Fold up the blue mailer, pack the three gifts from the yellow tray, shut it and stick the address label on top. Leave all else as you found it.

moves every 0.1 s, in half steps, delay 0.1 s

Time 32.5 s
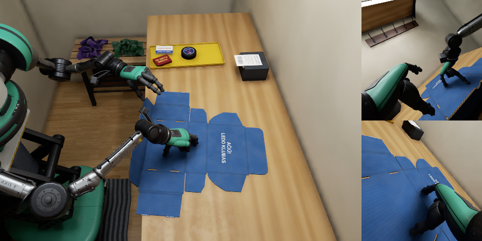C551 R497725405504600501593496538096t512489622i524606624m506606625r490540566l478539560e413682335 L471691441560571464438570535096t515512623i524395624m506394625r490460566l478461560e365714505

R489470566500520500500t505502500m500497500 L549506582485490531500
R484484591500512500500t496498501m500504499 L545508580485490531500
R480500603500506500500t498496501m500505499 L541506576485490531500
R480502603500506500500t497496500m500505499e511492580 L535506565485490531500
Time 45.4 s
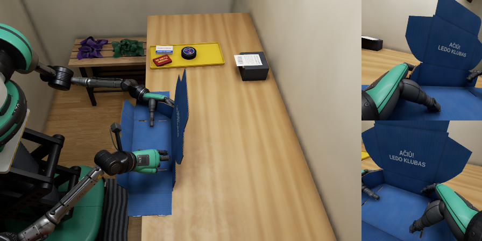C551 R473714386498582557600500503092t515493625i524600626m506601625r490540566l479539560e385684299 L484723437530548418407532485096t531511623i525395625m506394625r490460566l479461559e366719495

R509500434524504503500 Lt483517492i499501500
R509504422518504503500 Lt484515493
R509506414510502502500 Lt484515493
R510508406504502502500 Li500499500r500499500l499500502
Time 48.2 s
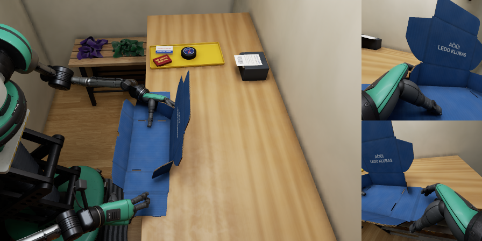C551 R456718355512571569599495488092t515493625i523600626m506601625r490540566l479539560e357660283 L483724437528549418406531486096t531516621i523394624m506394625r490460567l478460560e367719495

R497502530500524504500 Lt468498497i502497498r500500499
R497502536498530504500 Li502497498
R523498533498528502500t500499500i500501500m500501500 Li502497498l500501500
R563496520500514504500e543566518 Li502497498r500501500
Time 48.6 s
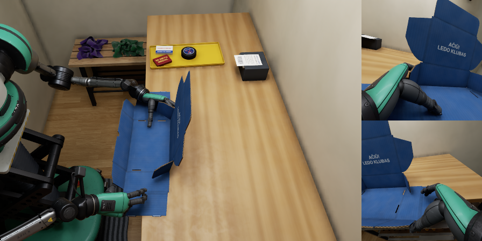C551 R455718361523572565595497470092t515493625i523600626m506601625r490540566l479539560e359665284 L483724436529549418406531486096t531516621i523393624m506394625r490460566l478461560e367719495

R583498517502500508500t501498500i500502500m500502500 Lt465497497i502497498l499502499
R581498521502490508500 Lt467497497
R557500526502482506500t501498500i500502500m500503500 Lt471498498
R533500533502476504500m500502500 Lt471497498
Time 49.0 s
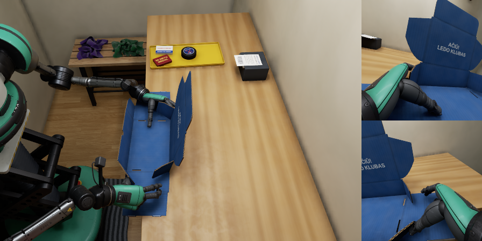C551 R470717365518572567596502472096t514489623i523603625m506602625r490540566l479539560e371677289 L483724436528549418406530486096t531517621i524392624m506394625r490460566l478462560e367719495

R516500541502474502500t501499500i500503499m500503500 Lt470497498
R508502550502472500500i500503499 Lr500499500
R504504560502476498500t502499500 Lt473497499i503497498
R501504572502484500500 Lt475497499i503497498
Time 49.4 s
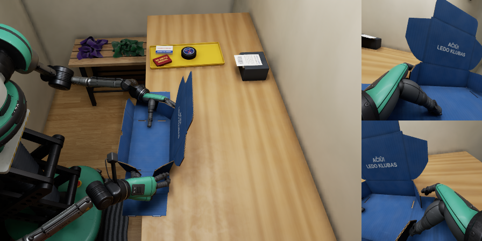C551 R472717375504571570600503492096t514487623i524605625m506605625r490540566l479539560e378681294 L483724436528549418406530486096t532516621i524392623m506394625r490460566l478462560e367719495

R499502584502490500500 Lt476497499
R498504598500492500500 Lt477498500i503498499
R501502580i503500500e537522535 Lt478498500i503499499l499500500
R502502540500498500500 Lt479498500
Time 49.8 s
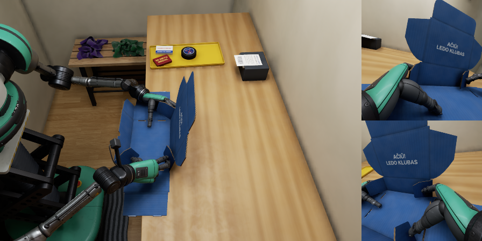C551 R471717393498571570600503499096t515488623i523605625m506605626r490540566l479539560e386687301 L483724437528550418406531486096t533516621i524391623m506394625r490460566l478462560e367719495

R503502486t500504501i500498501m500498500 Lt477498500i502500499
R505502436t499510503i499495502m500495501r500500498l500500498
R508498404t499516504i499492503m500492501r500500497l500500497 Lt481499500
R506496396
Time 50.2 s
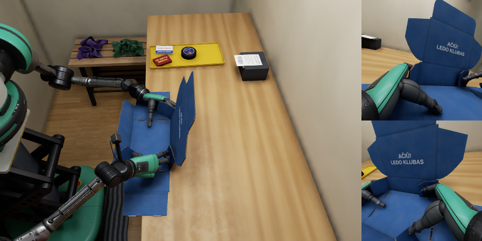C551 R472717387498571571600503500093t516494625i524601626m506602626r490540565l479539559e381683297 L483724437528550418406531486096t533516621i524391623m506394625r490460566l478462560e367719495

R504486400t500507502m500496500 Lt479499500i502500500
R502474404t500497499i500503499m500502499r500500501l500500501 Lt479499499
R501474426t500488497i500508498m500506499r500500502l500500502 Lt482499500l498500500
R501488464t500487497i500509498m500507499 Lt481500499i502501499
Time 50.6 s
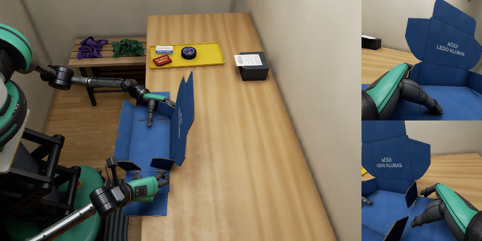C551 R472713366499571571600502499080t515502627i523596627m506598626r490540564l479539558e373676290 L483724437528550418406531486096t534516621i524391623m506394625r490460566l478462559e367719495

Rr500500502
Rl500500501 Li501502500
hold
hold
